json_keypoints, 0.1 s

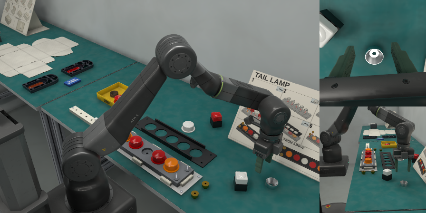R 532 -395 75, 0 1 -100, 100 -1 0, 58. Base. Camera -335 -735 902, 60 58 -55, 69 -73 -2
{"arm": {"points": [531.5, -395.9, 195.2, 492.7, -394.3, 75.1, 571.2, -395.3, 75.4]}, "base": [0.0, 0.0, 0.000]}

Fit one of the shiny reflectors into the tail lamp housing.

{"arm": {"points": [531.0, -431.3, 179.7, 492.3, -430.3, 59.5, 570.8, -431.3, 59.9]}, "base": [0.0, 0.1, 0.000]}
